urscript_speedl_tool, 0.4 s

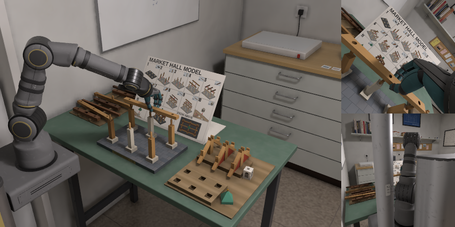R -72 636 1222, 4 99 12, 60 -12 79, 15, tips 12 25 105, 18 53 105, 4 54 106. Base. Camera 803, 0 48 88, 100 0 0

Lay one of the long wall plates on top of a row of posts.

speedl(in_tool([0.000, -0.003, 0.022, 0.00, 0.00, 0.00]), a=5)
rq_move(253)
set_thumb([0.000, 0.000, 0.000])
set_index([0.000, 0.000, 0.000])
set_middle([0.000, 0.000, 0.000])
set_base([0.000, 0.000, 0.000])
